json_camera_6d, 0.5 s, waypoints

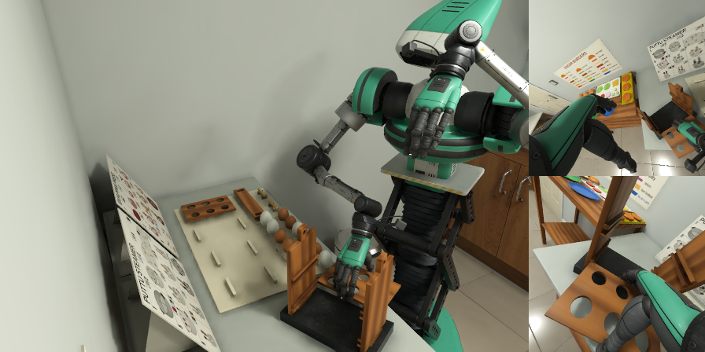R 267 306 1103, 14 93 33, -64 34 -69, 96, tips 15 -22 118, 21 113 120, 4 112 122, -12 112 119, -28 106 101. L 330 -72 828, 4 89 45, 66 -36 66, 96, tips 15 12 123, 21 -106 124, 4 -106 125, -13 -107 122, -28 -104 102. Base. Camera 829, -4 -89 -44
{"right": {"position": [0.267, 0.306, 1.103], "rotation": [0.759, 0.114, -0.641, -0.635, 0.345, -0.691], "gripper": 0.096, "thumb": [0.015, -0.022, 0.118], "index": [0.021, 0.113, 0.120], "middle": [0.004, 0.112, 0.122], "ring": [-0.012, 0.112, 0.119], "little": [-0.028, 0.106, 0.101]}, "left": {"position": [0.330, -0.072, 0.828], "rotation": [-0.746, -0.268, 0.610, 0.664, -0.360, 0.655], "gripper": 0.096, "thumb": [0.015, 0.012, 0.123], "index": [0.021, -0.106, 0.124], "middle": [0.004, -0.106, 0.125], "ring": [-0.013, -0.107, 0.122], "little": [-0.028, -0.104, 0.102]}, "base": [0.000, 0.000, 0.000]}

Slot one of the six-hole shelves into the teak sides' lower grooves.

{"right": {"position": [0.263, 0.308, 1.099], "rotation": [0.760, 0.115, -0.639, -0.634, 0.346, -0.692], "gripper": 0.096, "thumb": [0.010, -0.003, 0.123], "index": [0.021, 0.096, 0.125], "middle": [0.004, 0.102, 0.124], "ring": [-0.011, 0.102, 0.122], "little": [-0.029, 0.106, 0.101]}, "left": {"position": [0.330, -0.072, 0.828], "rotation": [-0.746, -0.267, 0.610, 0.664, -0.360, 0.655], "gripper": 0.096, "thumb": [0.015, 0.012, 0.123], "index": [0.021, -0.106, 0.124], "middle": [0.004, -0.106, 0.125], "ring": [-0.013, -0.107, 0.122], "little": [-0.028, -0.104, 0.102]}, "base": [0.000, 0.000, 0.000]}
